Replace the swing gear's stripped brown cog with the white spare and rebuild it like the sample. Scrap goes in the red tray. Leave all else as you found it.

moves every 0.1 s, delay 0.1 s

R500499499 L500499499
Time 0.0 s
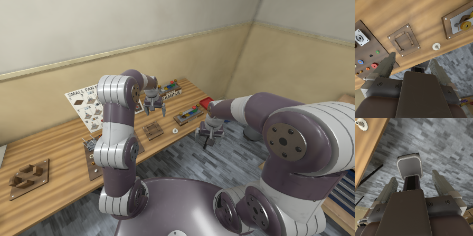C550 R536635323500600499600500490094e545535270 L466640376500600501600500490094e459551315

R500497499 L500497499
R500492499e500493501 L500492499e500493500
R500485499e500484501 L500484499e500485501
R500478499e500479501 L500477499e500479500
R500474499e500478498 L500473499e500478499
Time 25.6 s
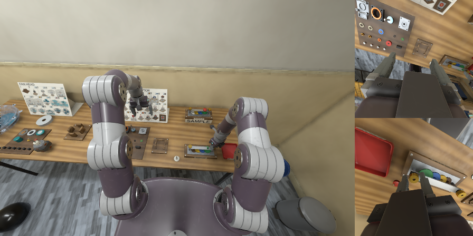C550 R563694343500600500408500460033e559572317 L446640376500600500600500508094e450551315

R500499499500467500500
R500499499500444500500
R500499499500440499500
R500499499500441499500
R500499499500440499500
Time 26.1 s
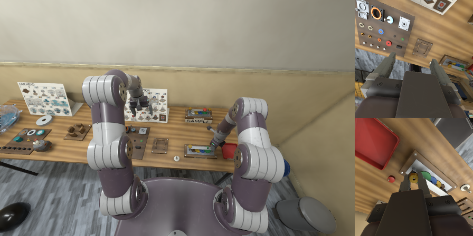C550 R563694343500600500437500423023e559572317 L446640376500600500600500508094e450551315

R500499499500440499500
R500499499500440499500
R500499499500440500500
R500499500500440500500
R500499500500440500500
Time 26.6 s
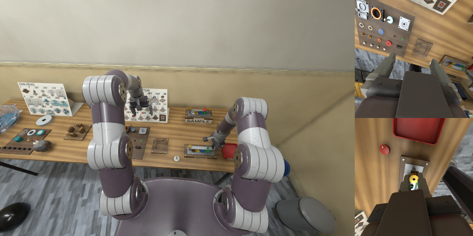C550 R563694342500600500541500409023e559572317 L446640376500600500600500508094e450551315

R500499500500440499500
R500499500500440499500
R500499500500441499500
R500499500500441499500
R500499500500440499500
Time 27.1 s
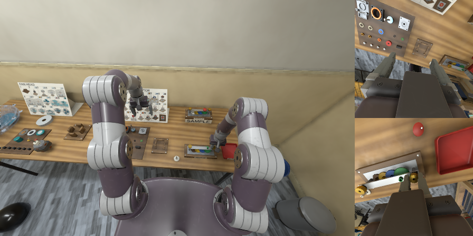C550 R563694342500600500600500496023e559572317 L446640376500600500600500508094e450551315

R500499500500440499500
R499499500501441499500
R499499500501441499500
R499499500501440499500
R499499500501440499500
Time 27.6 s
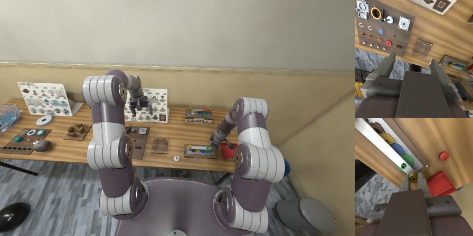C550 R563694342500600500548500588023e559572317 L445640376500600500600500508094e450551315

R499499500501440499500
R499499499500440500500
R499499499500440500500
R499499499501441500500
R499499499500448500510
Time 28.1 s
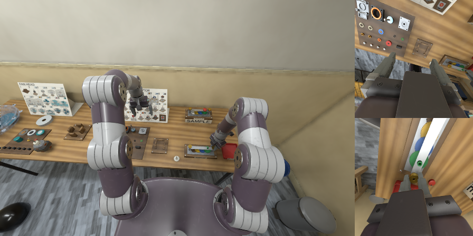C550 R563694342500600500443500582023e559572316 L445640376500600500600500508094e450551315

R499499499500489500500
R499500499501534500500
R499499499501556500500
R499499499500561501500
R499499499500561501500
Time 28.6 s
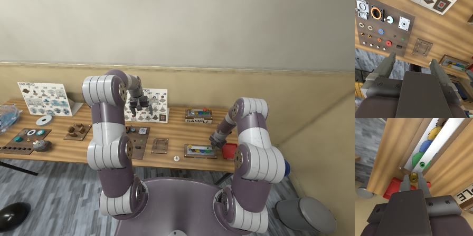C550 R563694343500600500445500583023e559572316 L446640376500600500600500508094e450551315

R500500499500560500500
R500500499500560500500
R500499499500560501500
R500499499501560501500
R500499499500560500500
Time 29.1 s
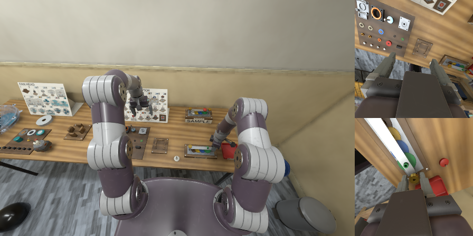C550 R563694342500600500551500586033e559572316 L446640376500600500600500508094e450551315

R500499499500560500500
R500499499500560501500
R500499499500559501500
R500500499500560501500
R500500499500559500500
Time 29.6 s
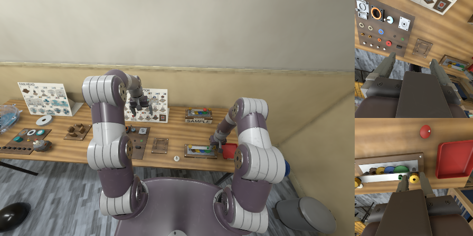C550 R563694342500600500600500503033e559572316 L446640376500600500600500508094e450551315

R500499499500560500500
R500499499501559501500
R500499499501560501500
R500499499500560501500
R500499499500560500500
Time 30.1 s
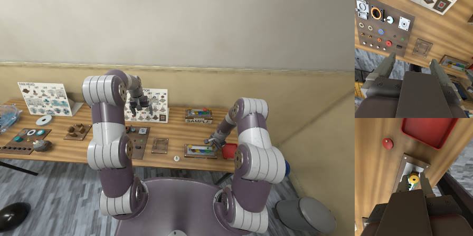C550 R563694342500600500538501407033e559572316 L446640376500600500600500508094e450551315

R500499499500560500500
R500499499500560501500
R500499499500559501500
R500500499500559500500
R500500499500559500500
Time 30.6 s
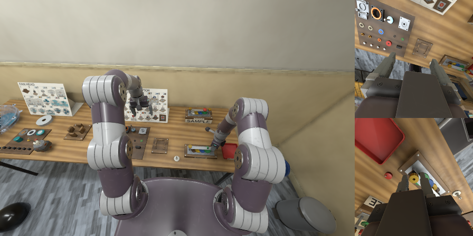C550 R563694342500600500434500425033e559572316 L446640376500600500600500508094e450551315

R500499500501556500500
R500499500501535500500
R500499499500513500500
hold
hold
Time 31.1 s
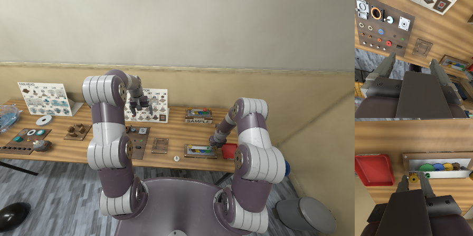C550 R563694342500600500400500491033e559572316 L446640376500600500600500508094e450551315

R500499499500475500467e501499504 Le500501501
R500499499500451500500
R500499499500441500500
R500499499500440499500
R500499499500440499500
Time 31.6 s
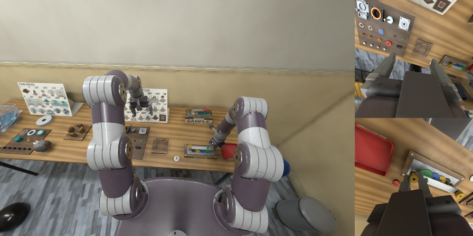C550 R563694342500600500421500438024e559572317 L446640376500600500600500508094e450551315

R500499499500440500500
R500499499500440500500
R500499499500441499500
R500499499501441499500
R500499499500440500500
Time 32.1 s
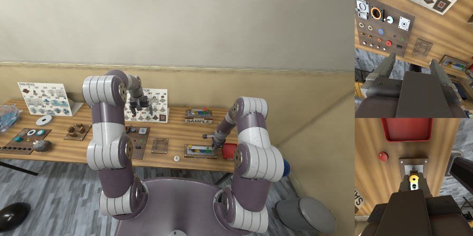C550 R563694342500600500520500402024e559572317 L446640376500600500600500508094e450551315

R500499499500440500500
R500499500500441500500
R500499500500440499500
R500499500501440499500
R500499500500441499500
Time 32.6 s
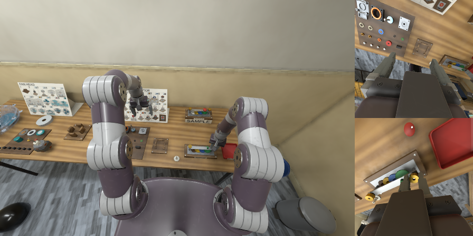C550 R563694342500600500593500464024e559572317 L446640376500600500600500508094e450551315

R500499500500440499500
R500499500500440499500
R499499500501440499500
R499499500501440499500
R499499500501441499500
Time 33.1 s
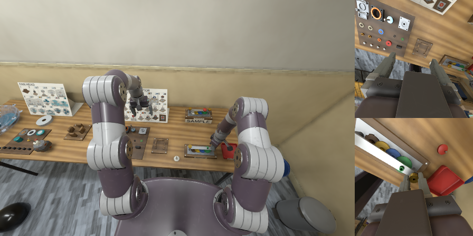C550 R563694342500600500566500575024e559572317 L445640376500600500600500508094e450551315

R499500500501441499500
R499500499501440499500
R499500499501440500500
R499500499500440500500
R499499499500441500500
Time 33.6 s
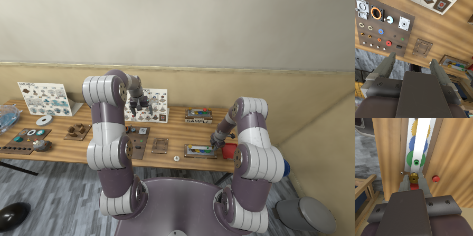C550 R563694342500600500462500592024e559572317 L446640376500600500600500508094e450551315

R499499499501449500510
R499500499501489500508
R499500499500534500500
R500499499500555501500
R501499499500560501500
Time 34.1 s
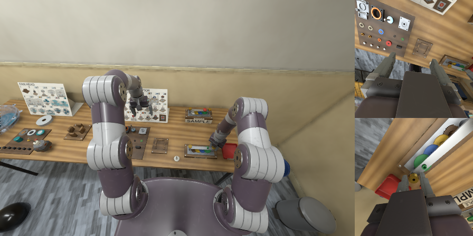C550 R563694343500600500429500570032e559572317 L446640376500600500600500508094e450551315

R501499498500560501500
R500499499500560500500
R500499499500559500500
R500499499500559501500
R500499499500560501500
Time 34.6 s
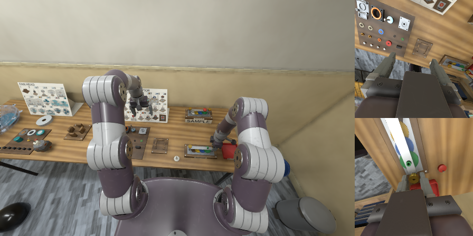C550 R563694342500600500531500595032e559572317 L446640376500600500600500508094e450551315

R500499499500559500500
R500500499500560500500
R500500499500560501500
R500499499500559501500
R500499499500559501500
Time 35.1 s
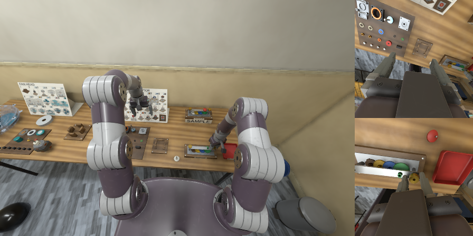C550 R563694342500600500599500514032e559572317 L446640376500600500600500508094e450551315

R500499499500560501500
R500499499500560500500
R500499499500559500500
R500499499500559501500
R500499499501560501500
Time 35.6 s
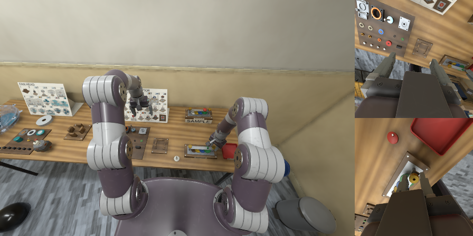C550 R563694342500600500558500418032e559572317 L446640376500600500600500508094e450551315

R500499499500560500500
R500499499500559500500
R500499500500560500500
R500500499500560501500
R500500499501559501500
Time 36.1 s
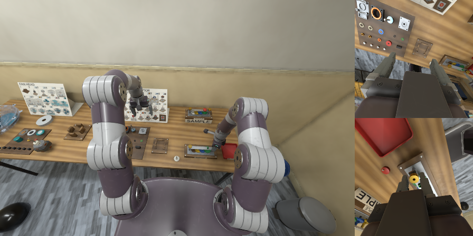C550 R563694342500600500452500412032e559572316 L446640376500600500600500508094e450551315

R500499499501559500500
R500499499500551500467
R500499499500510500500
R500499499500467500500
R500499499500445499500
